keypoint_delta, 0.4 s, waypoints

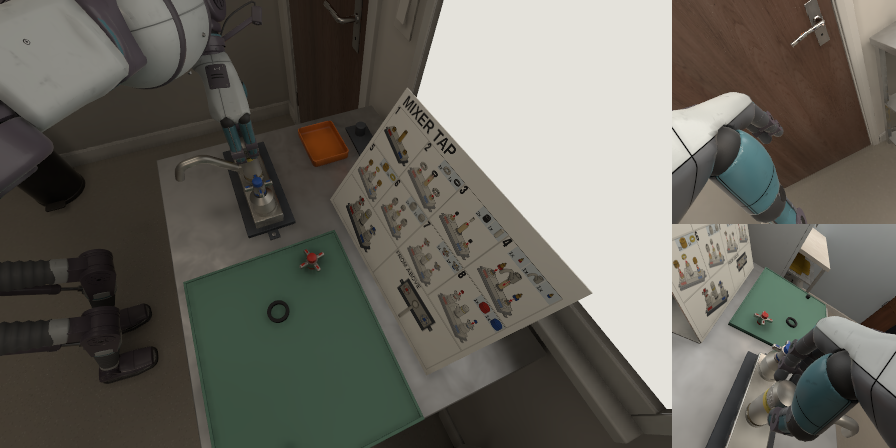R -179 473 482, 0 100 1, 26 1 -97, 35, tips 21 30 154, 34 85 155, 9 86 155. L -435 413 996, 0 100 0, -91 0 -41, 119, tips 22 14 152, 30 -130 154, 6 -130 154. Base. Camera 618, 2 85 52, 100 -2 0

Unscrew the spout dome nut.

R499499499479501461517500539t501521495i498490498m500488497 L500500500 B500500500
